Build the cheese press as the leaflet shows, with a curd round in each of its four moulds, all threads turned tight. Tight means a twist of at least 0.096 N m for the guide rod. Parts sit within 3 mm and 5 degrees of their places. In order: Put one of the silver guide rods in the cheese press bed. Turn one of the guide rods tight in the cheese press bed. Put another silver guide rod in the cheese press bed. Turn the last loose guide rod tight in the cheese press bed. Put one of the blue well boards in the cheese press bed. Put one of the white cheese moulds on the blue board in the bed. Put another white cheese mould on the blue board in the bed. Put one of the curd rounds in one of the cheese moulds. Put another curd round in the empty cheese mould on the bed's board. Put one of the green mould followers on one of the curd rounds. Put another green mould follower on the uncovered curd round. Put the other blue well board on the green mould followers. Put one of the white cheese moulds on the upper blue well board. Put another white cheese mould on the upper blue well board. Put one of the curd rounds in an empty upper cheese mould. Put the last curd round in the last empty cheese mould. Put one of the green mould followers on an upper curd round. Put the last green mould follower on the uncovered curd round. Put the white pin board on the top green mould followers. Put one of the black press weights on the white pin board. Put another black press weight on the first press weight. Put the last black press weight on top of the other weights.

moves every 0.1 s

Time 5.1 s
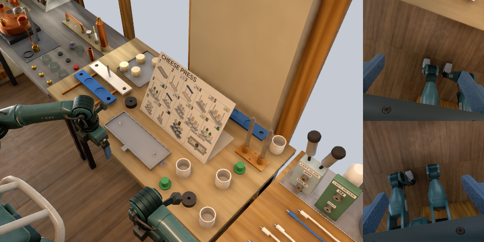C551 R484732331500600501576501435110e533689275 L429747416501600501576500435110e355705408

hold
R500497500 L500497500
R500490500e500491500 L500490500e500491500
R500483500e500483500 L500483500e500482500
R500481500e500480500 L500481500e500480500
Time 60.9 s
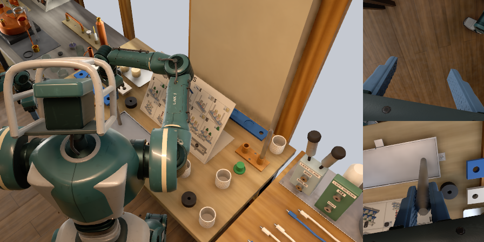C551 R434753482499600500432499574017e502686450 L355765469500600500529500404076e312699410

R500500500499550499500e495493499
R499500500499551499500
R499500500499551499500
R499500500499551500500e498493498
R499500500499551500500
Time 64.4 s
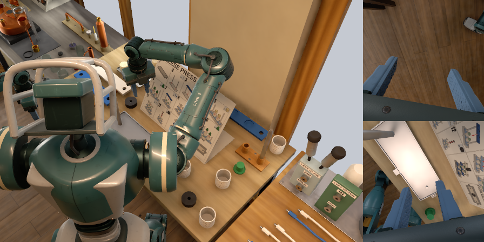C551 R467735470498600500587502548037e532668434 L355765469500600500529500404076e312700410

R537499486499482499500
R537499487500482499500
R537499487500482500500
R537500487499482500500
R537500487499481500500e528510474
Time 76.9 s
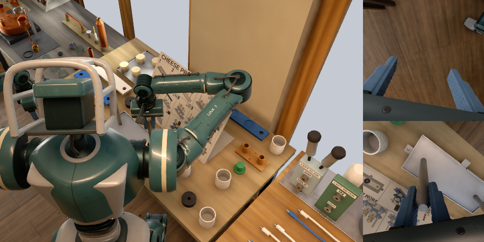C551 R474749441501600500400501495017e547686431 L355765469500600500529500404076e312699410

hold
R498495500
R495492500500499501500
R491492501
R488495501
R491497500
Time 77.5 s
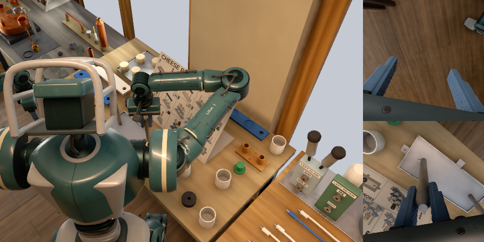C551 R470747441500600500400500494017e545684433 L355765469500600500529500404076e312699410

hold
hold
hold
hold
R502500500
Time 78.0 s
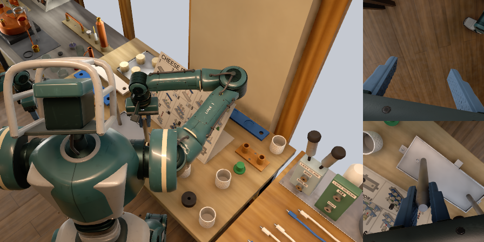C551 R470747441500600500400500494017e544684433 L355765469500600500529500404076e312699410

R505500500
R506500500
R506500500
R505500499
R505500499
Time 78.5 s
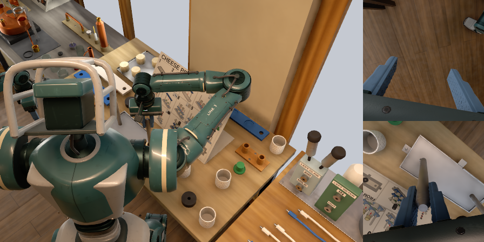C551 R473748441500600500400500494017e547685431 L355765469500600500529500404076e312699410

R505501500
R504503500
R502504500
R501504500
R501504500
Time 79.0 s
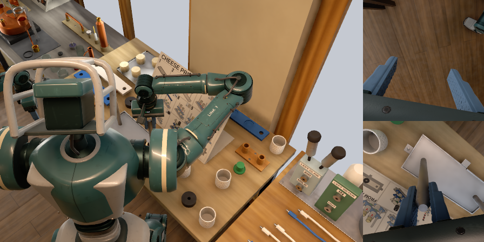C551 R474750441500600500400500494017e548687430 L355765469500600500529500404076e312699410

R501504499
R500499500500500500500
R500499499
hold
hold
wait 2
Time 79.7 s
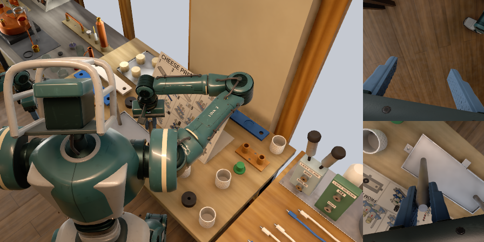C551 R475750442500600500400500494017e549687430 L355765469500600500529500404076e312699410

R499499499499523500500
R499499499499546500500
R499499499500553500500e500495499
R499499499499554500500
R499499499499555500500
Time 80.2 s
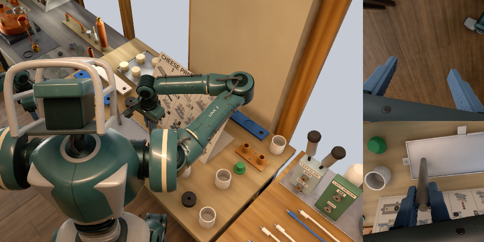C551 R475751442499600500429499570017e549686429 L355765469500600500529500404076e312699410

R498499499499555499500e498494501
R498499499499554499500
R498499500499555499500
R498499500499555500500e497494500
R498499500499555500500
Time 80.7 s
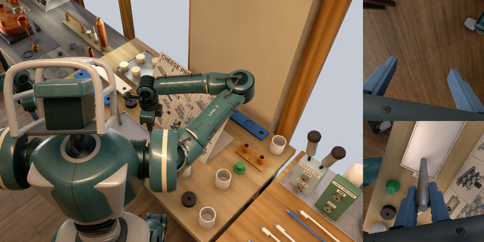C551 R475751441499600501523499597017e549684429 L355765469500600500529500404076e312699410

R498499501499555500500
R498499501499555500500e497493500
R498499501499555500500
R498499501499555500500
R499499502500554500500
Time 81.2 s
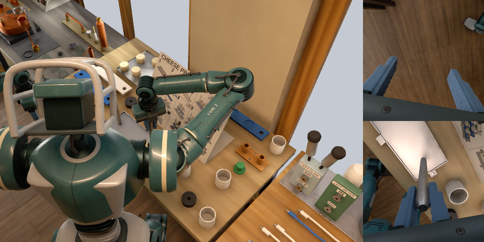C551 R475751441499600501595500531017e548681429 L355765469500600500529500404076e312699410

R499499502500555500500e497493500
R499499502500555500500
R499499502500555500500
R500499502500555500500e497494499
R500499502500555500500
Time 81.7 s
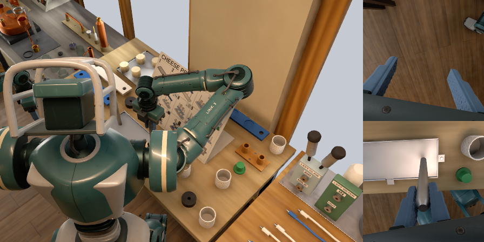C551 R474751441499600501576501435017e547678429 L355766469500600500529500404076e312699410

R500499502500555499500e496492500
R501499502500552499500
R501499501500538500500
R501499501500523499500
R501499501499516499500e498495500
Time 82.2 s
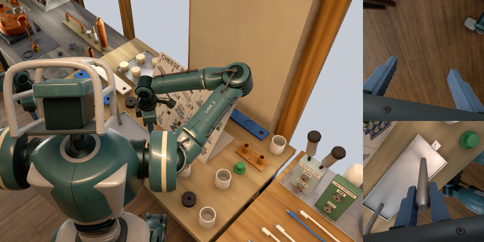C551 R474751441500600501516501401017e546676429 L355765469500600500529500404076e312699410

R501499500499514500500e496491498
R500499500499514500500e487473495
R499499498499513499500e470442488
R501499499499514499500e457431481
R502499500499514499500e461447481
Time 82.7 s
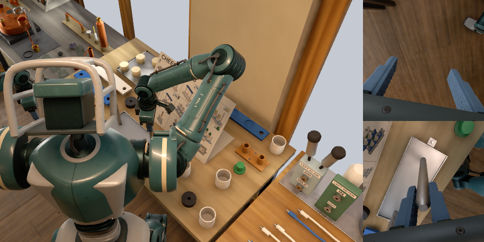C551 R474751441500600501490501401017e535655423 L355766469500600500529500404076e312699410

R502498500500508499500
Re493492497
hold
hold
R500499500500500500500
hold
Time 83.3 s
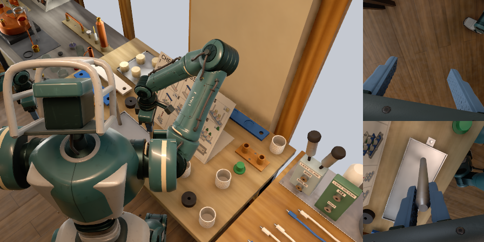C551 R474751441500600501485501401017e529649421 L355765469500600500529500404076e312699410

hold
hold
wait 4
R501499500500478500510
R501500500500455500500
R501500500499447500500e525530511
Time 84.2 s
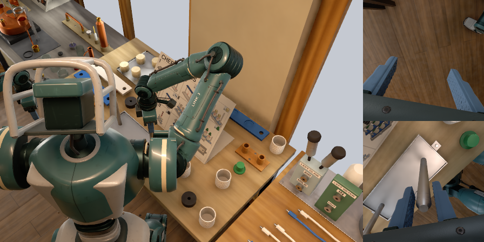C551 R474751441500600501529501404027e533652422 L355765469500600500529500404076e312699410

R500501500499446500500e529542514
R501501501500447500500e522536510
R501500501500447500500
R499500500500447500500
R499500500500446501500e504508501
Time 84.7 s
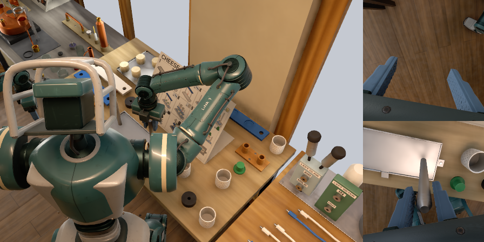C551 R474751442500600501596500473027e542667427 L355765469500600500529500404076e312699410

R500500500500446501500
R500500499500446500500
R500500499500446500500e503507502
R500500500500446500500
R500500500500447500500
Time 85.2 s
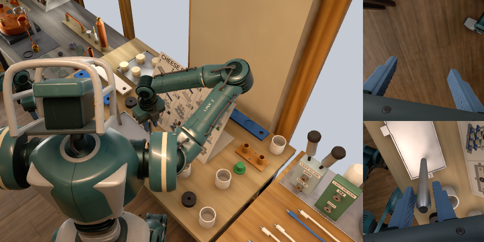C551 R475751441499600501574500568027e545672427 L355765469500600500529500404076e312699410

R500500500499447500500e503505501
R500500500499446500500
R499500500500446500500
R500500500500446501500e502507501
R500500500500447501500
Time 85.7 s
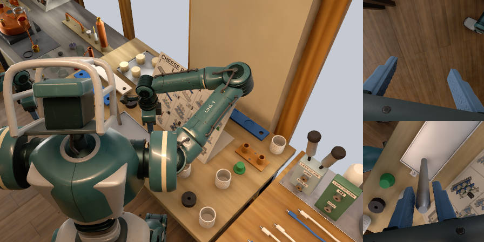C551 R475751441499600500481500598027e546675428 L355765469500600500529500404076e312699410

R500500500500446500500
R500501500500446500500e500505502
R500500500500446501500
R500500500500446501500
R500500500500446500500e500505502
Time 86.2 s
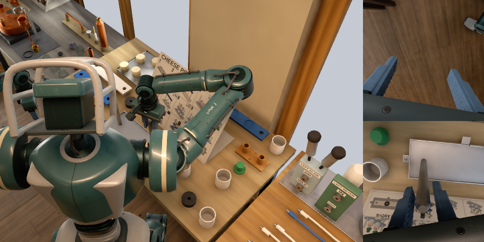C551 R474751441499600500407499536027e547679429 L355765469500600500529500404076e312699410

R500500500500446500500
R500500500500446500500e500503501
R500500500500447501500
R500500500500446501500e501503500
R500500500500446500500
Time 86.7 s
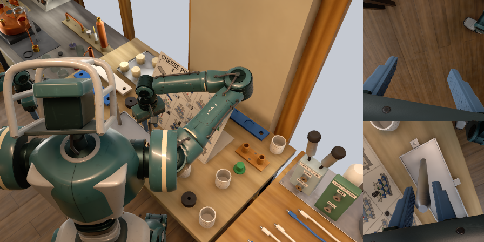C551 R475751441500600500420500439027e547681429 L355765469500600500529500404076e312699410

R500500500500446500500
R500500500500450500500e501505501
R500500500500469500500
hold
hold
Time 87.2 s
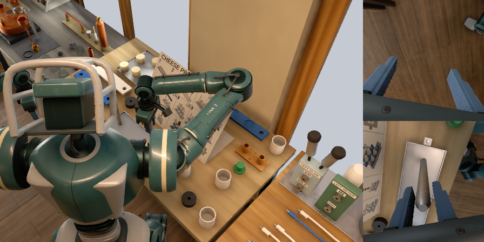C551 R474751441501600501467501406027e547683430 L355765469500600500529500404076e312699410

hold
R500500500500523500472
R500500500500546500500e499495499
R500500500500554500500
R500500500500554500500e500494498
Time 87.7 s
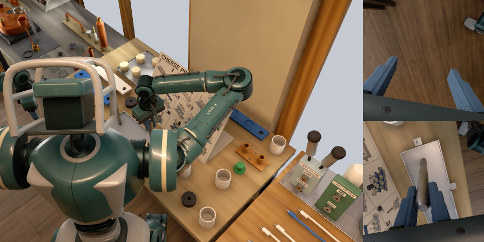C551 R475751441500600500417500445018e547682430 L355765469500600500529500404076e312699410

R500500500500555500500
R500500500500554500500
R500500500500555500500e498495499
R500500499500554499500
R499500499500554499500e497493500
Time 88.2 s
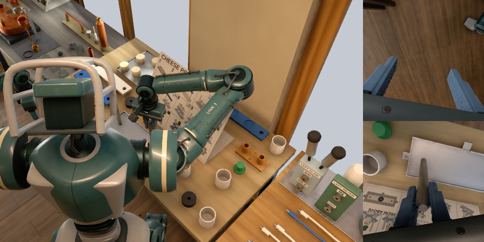C551 R475751442499600500409499542018e547679429 L355765469500600500529500404076e312699410

R499500500500555499500
R499500500500555499500e497493500
R499500500500554499500
R499500500500554499500e496492500
R499500500499554499500
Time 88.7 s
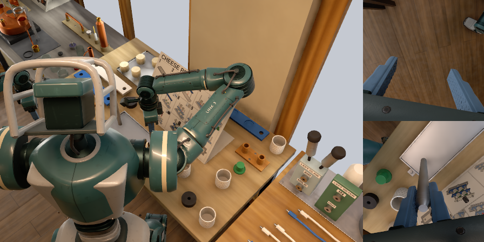C551 R475751441499600501490499599018e547676428 L355765469500600500529500404076e312699410

R499500500499554499500
R499500500499555499500e495492500
R499500501499555499500
R499500501499554499500e495491500
R499500501500554500500
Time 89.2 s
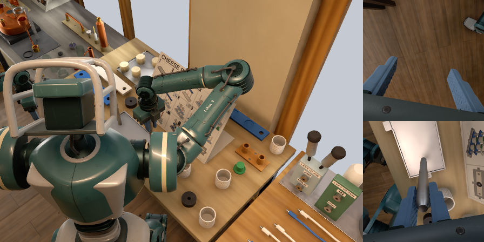C551 R475751441499600501580500560018e545672427 L355765469500600500529500404076e312699410

R499500501500554500500
R499500501500555500500e495491499
R499500502500555500500
R500500502500554499500
R500500502500554499500e494490499
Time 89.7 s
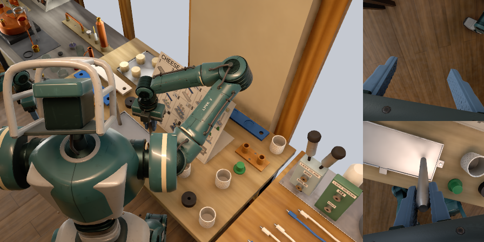C551 R474751441499600501593501462018e543668427 L355765469500600500529500404076e312699410

R500500502500554499500
R500500501500555499500
R501500501500555499500e493489498
R501500501500552499500
R501500501500541499500
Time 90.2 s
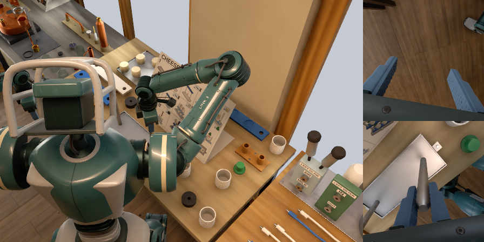C551 R474751441499600501519501402018e540663426 L355765469500600500529500404076e312699410

R501500501500530499500e493492499
R500500499499524499500e476468492
R501500499499522499500e452443481
R502500500499520499500e449449480
R502500501500511499500
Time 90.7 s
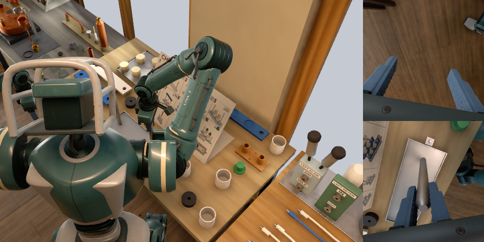C551 R474751441499600501477500403018e525645419 L355766469500600500529500404076e312699410

hold
hold
hold
R500500500500500500500
hold
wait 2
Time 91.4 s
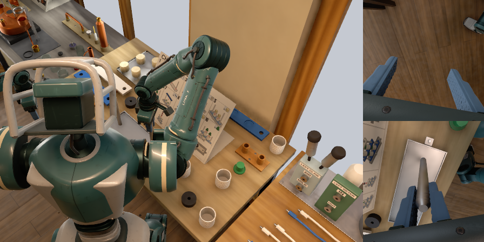C551 R474751441500600501476501403018e522643419 L355765469500600500529500404076e312699410

R501500500500476499510
R501500500500453500509
R501500500499445501500e534531512
R500500500499445500500e541546517
R500500501500445500500e535547515
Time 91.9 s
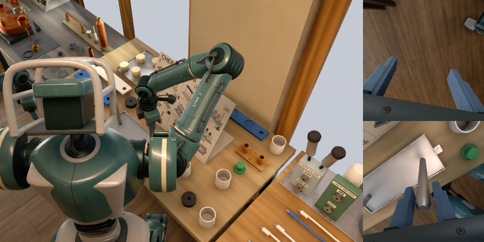C551 R474751441500600500551500414027e536656424 L355765469500600500529500404076e312699410

R500500501501446500500
R500500500500445500500
R499500500500445500500
R500501500500446501500e505508501
R500501500499445501500
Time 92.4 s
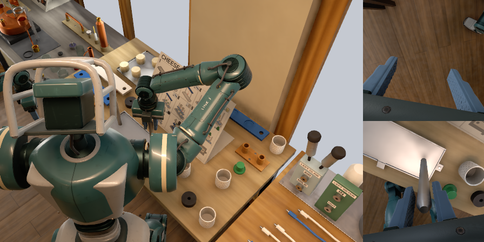C551 R475751442499600501600501499027e543667426 L355765469500600500529500404076e312699410

R500500499499445500500
R500500500500446500500e503508502
R500500500500445501500
R500500500500444500500
R499500500500445500500e502506502
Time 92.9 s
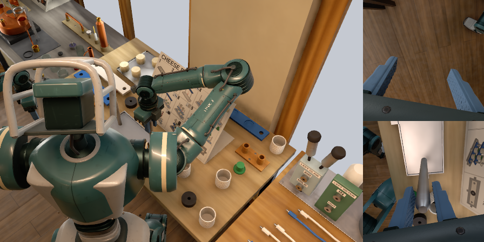C551 R475751441499600500552500586027e545672428 L355765469500600500529500404076e312699410

R499500500500445500500
R500500500500445501500e501506501
R501500500500445501500
R500500500500446500500
R500500500500445500500e501505502
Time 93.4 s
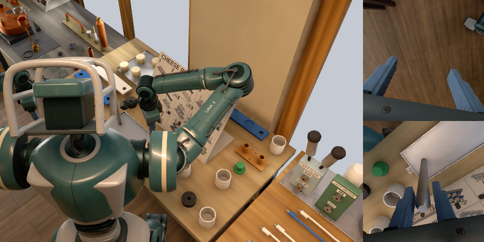C551 R475751441499600500453500588027e546676428 L355765469500600500529500404076e312699410

R500500500500445500500
R500500500500445501500
R500500500500445501500e502505500
R500500500500446500500
R500500500500445500500
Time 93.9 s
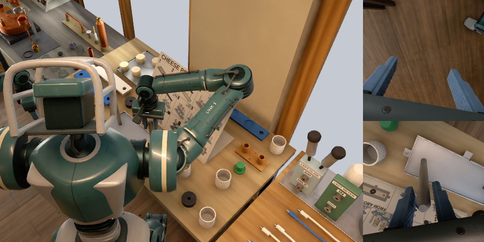C551 R475751441500600500400500504027e547679429 L355765469500600500529500404076e312699410

R500500500500445500500e501504501
R500501500500445500500
R500500500500445501500e501504500
R500500500500445501500
R500500500500449500500
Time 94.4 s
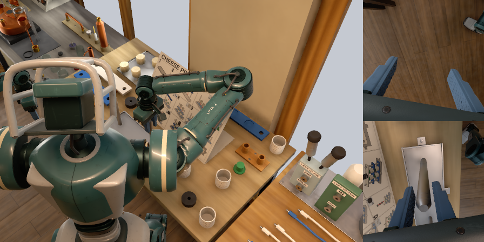C551 R475751441500600500446500416027e547682429 L355765469500600500529500404076e312699410

R500500500500468500500
hold
hold
hold
R500500500500523500473e499495499
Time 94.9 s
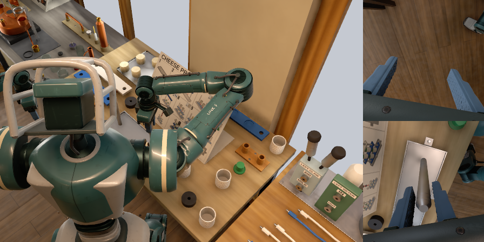C551 R475751441500600501472501404027e548683430 L355765469500600500529500404076e312699410

R500500500500546500500
R500500500500554500500e498494499
R500500500500555500500
R500500500500555499500
R500500500500555499500e498494500
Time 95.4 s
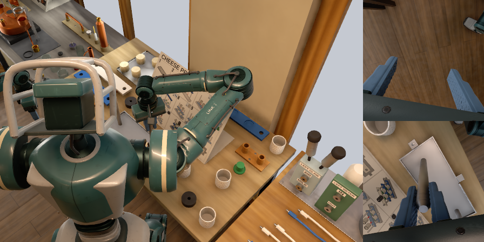C551 R475751441500600500405500468018e547680429 L355765469500600500529500404076e312699410

R500500500500555500500
R500500500500555499500e498493499
R500500500500555499500
R500500500500555499500e496493500
R500500500500556499500
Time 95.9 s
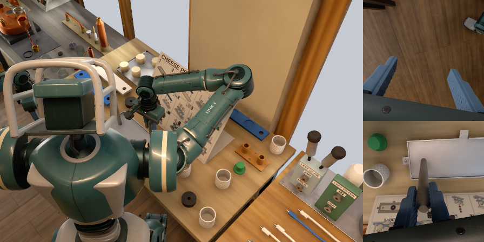C551 R475751441499600500424499565018e547677428 L355765469500600500529500404076e312699410

R500500500500555499500e496493500
R500500500500554499500
R500500500499555499500e496492499
R500500500499555499500
R499500500499555499500
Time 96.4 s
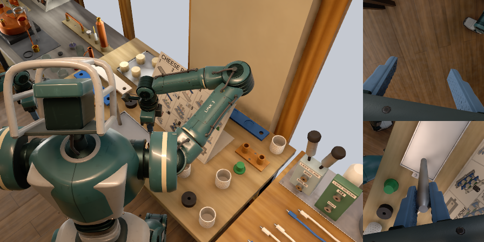C551 R475751441499600501518499598018e546674427 L355765469500600500529500404076e312699410

R500500500499555499500e495491500
R500500501499556500500
R500500501500555500500
R500500501500555499500e496490499
R500500501499554500500
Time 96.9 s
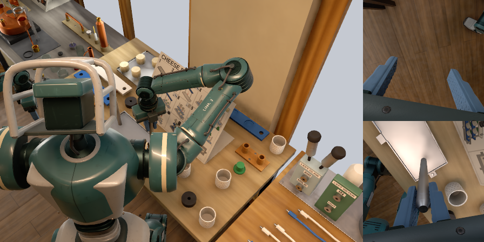C551 R475751441499600501594500534018e544669427 L355765469500600500529500404076e312699410

R500500501500555500500e495490498
R500500501500555499500
R500500501500555499500
R500500501500555500500e494490498
R500500501500555500500
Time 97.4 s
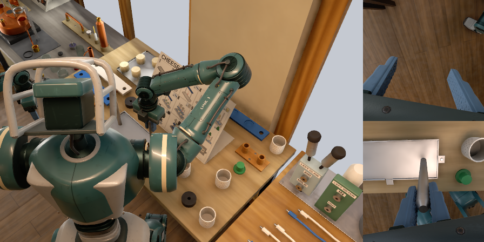C551 R475751441499600501577501436018e541664426 L355765469500600500529500404076e312699410

R500500501500554499500e492488498
R501500501500553499500
R501500501500544499500
R500500500499534499500e488484496
R500500499499530499500e461455486
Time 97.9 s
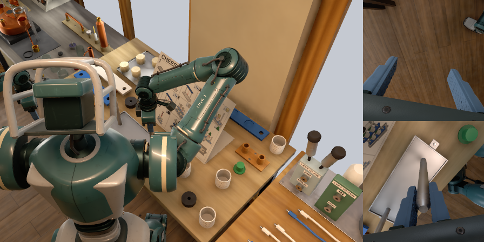C551 R474751441500600501501501400018e537658424 L355765469500600500529500404076e312699410

R501500500499525499500e446444480
R501500501500515499500
Re488490495
hold
hold
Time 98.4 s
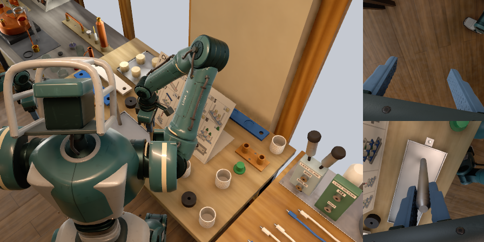C551 R474752441500600501477501403018e522643419 L355765469500600500529500404076e312699410

R500500500500500500500
hold
hold
hold
R500500500500476500510
R501500500500453500509
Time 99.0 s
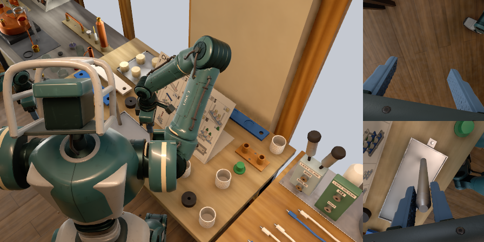C551 R474751441500600501501501400026e523644419 L355765469500600500529500404076e312699410

R500500500499446500500e534531513
R499500500499445500500e542546517
R500500501500445501500e538547514
R501500501500446501500
R500501500500445500500
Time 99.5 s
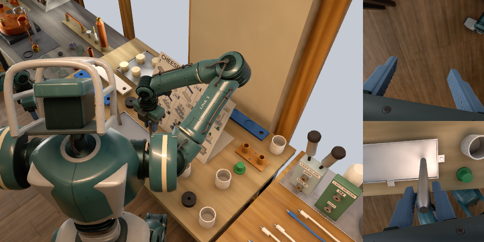C551 R475751441500600501587501450027e541663426 L355765469500600500529500404076e312699410

R499501500500445500500
R499500500500446500500e504508502
R500500500500446501500
R500500499500445501500e504508501
R500500499500445500500
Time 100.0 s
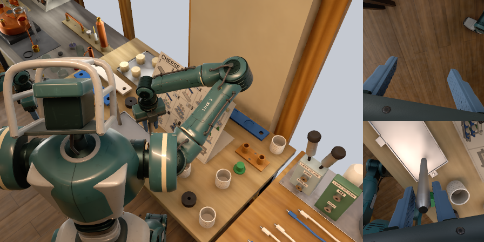C551 R475751441499600501588500548027e544669427 L355765469500600500529500404076e312699410

R500500500500445500500
R500500501500445500500e503506501
R500500500500445500500
R500500500500445500500
R500500500500445500500e502507502
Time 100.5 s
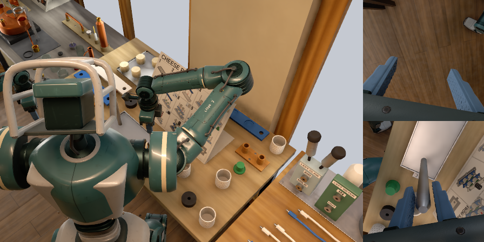C551 R475751441499600500502500600027e545674428 L355765469500600500529500404076e312699410

R500500500500446500500
R500500500500445500500e501505501
R500500500500445501500
R500500500500445501500
R500500500500445500500e500505502
